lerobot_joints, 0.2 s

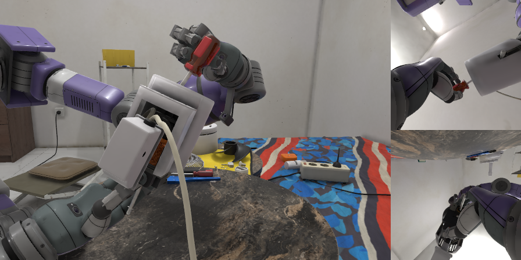R joints 83 2 -27 68 -51 52 -49, 701 108 238, 55 46 70, -41 88 -26, 75, tips 23 5 124, 21 95 126, 4 95 125, -13 93 122. L joints 110 27 -12 51 -46 85 46, 737 175 388, 64 -77 4, 68 54 -50, 18, tips 16 -30 124, 23 -64 126, 6 -63 125, -10 -43 55. Torso joints 51. Camera 960 -124 375, -60 77 -23, 79 62 2
{"right_j1.pos": 83.2, "right_j2.pos": 1.8, "right_j3.pos": -27.2, "right_j4.pos": 68.1, "right_j5.pos": -50.7, "right_j6.pos": 52.2, "right_j7.pos": -48.9, "right_grip.pos": 78, "right_thumb_x.pos": 23.1, "right_thumb_y.pos": 4.6, "right_thumb_z.pos": 124.3, "right_index_x.pos": 21.0, "right_index_y.pos": 95.3, "right_index_z.pos": 125.6, "right_middle_x.pos": 4.0, "right_middle_y.pos": 94.6, "right_middle_z.pos": 125.1, "right_ring_x.pos": -12.7, "right_ring_y.pos": 93.4, "right_ring_z.pos": 122.0, "left_j1.pos": 110.5, "left_j2.pos": 27.3, "left_j3.pos": -12.1, "left_j4.pos": 50.6, "left_j5.pos": -46.1, "left_j6.pos": 85.4, "left_j7.pos": 45.9, "left_grip.pos": 19, "left_thumb_x.pos": 15.5, "left_thumb_y.pos": -29.7, "left_thumb_z.pos": 124.2, "left_index_x.pos": 23.4, "left_index_y.pos": -63.5, "left_index_z.pos": 125.6, "left_middle_x.pos": 5.9, "left_middle_y.pos": -62.6, "left_middle_z.pos": 124.7, "left_ring_x.pos": -10.1, "left_ring_y.pos": -43.1, "left_ring_z.pos": 55.3, "t1.pos": 51.0}

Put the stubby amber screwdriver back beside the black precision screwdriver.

{"right_j1.pos": 83.6, "right_j2.pos": 1.7, "right_j3.pos": -27.3, "right_j4.pos": 68.3, "right_j5.pos": -50.7, "right_j6.pos": 51.8, "right_j7.pos": -48.5, "right_grip.pos": 63, "right_thumb_x.pos": 19.1, "right_thumb_y.pos": 62.6, "right_thumb_z.pos": 106.2, "right_index_x.pos": 20.4, "right_index_y.pos": 57.2, "right_index_z.pos": 122.6, "right_middle_x.pos": 4.4, "right_middle_y.pos": 74.4, "right_middle_z.pos": 123.0, "right_ring_x.pos": -11.7, "right_ring_y.pos": 82.7, "right_ring_z.pos": 122.0, "left_j1.pos": 111.3, "left_j2.pos": 27.4, "left_j3.pos": -12.4, "left_j4.pos": 50.0, "left_j5.pos": -46.3, "left_j6.pos": 85.7, "left_j7.pos": 46.1, "left_grip.pos": 4, "left_thumb_x.pos": 20.0, "left_thumb_y.pos": -54.9, "left_thumb_z.pos": 115.1, "left_index_x.pos": 21.3, "left_index_y.pos": -49.6, "left_index_z.pos": 120.5, "left_middle_x.pos": 5.6, "left_middle_y.pos": -53.7, "left_middle_z.pos": 121.4, "left_ring_x.pos": -10.1, "left_ring_y.pos": -43.1, "left_ring_z.pos": 55.2, "t1.pos": 51.2}
